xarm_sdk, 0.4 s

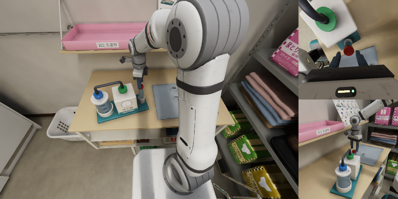R 504 175 967, 1 1 -100, 98 -19 1, 48. Camera -1 146 1443, 62 -3 -78, -5 -100 0
arm.set_servo_cartesian([504.5, 174.6, 966.8, 179.5, -0.5, 79.3])
arm.set_gripper_position(371)

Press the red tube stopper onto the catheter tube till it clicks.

arm.set_servo_cartesian([439.0, 151.7, 1024.8, 179.6, -0.5, 79.3])
arm.set_gripper_position(618)
